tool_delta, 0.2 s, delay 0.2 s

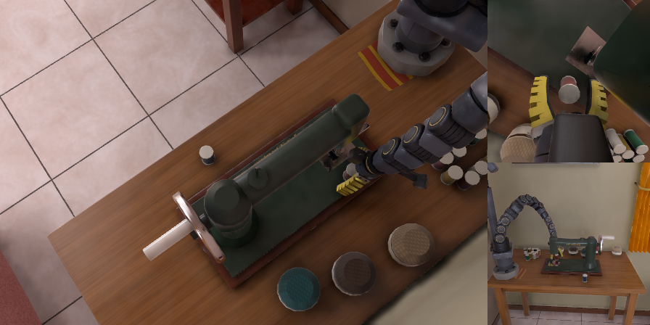R 181 903 274, -30 94 13, 41 0 91, 56. Camera 941, -4 95 31, 100 4 0

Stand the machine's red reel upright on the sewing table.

R500500500500500500462
